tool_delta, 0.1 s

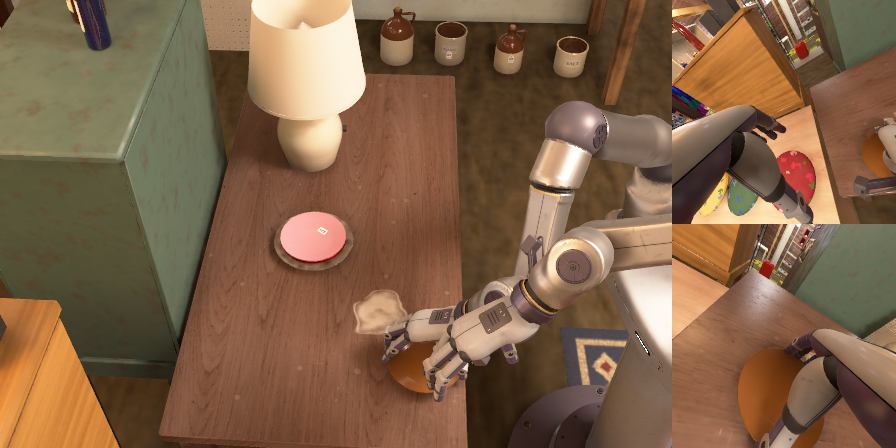R 126 1259 836, -6 100 -2, -94 -5 34, 106, tips 17 -23 129, 29 120 135, 6 121 135, -18 115 134. L 172 1002 660, 0 100 0, 97 0 25, 106, tips 17 12 136, 28 -115 137, 5 -116 138, -18 -116 134. Camera 1286, -2 72 69, 100 3 0

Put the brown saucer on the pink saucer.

R494511473t499504501i499491503m500494501r500498501 L500500500
